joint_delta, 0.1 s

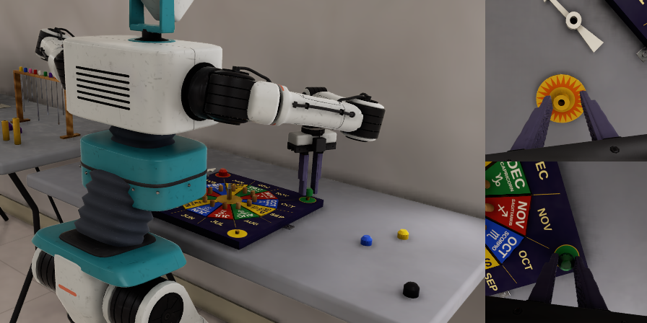R joints 77 32 -84 87 -101 89 -10, 507 -159 52, -1 0 -100, 90 -44 0, 27. L joints 107 69 -122 109 91 -73 0, 413 361 63, 0 0 -100, -62 -79 0, 48. Torso joints 297. Base. Camera -773 -906 573, 76 58 -29, 62 -79 4

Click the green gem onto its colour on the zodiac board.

R500500500499501500499474 L491524495496490504476500 B500500500
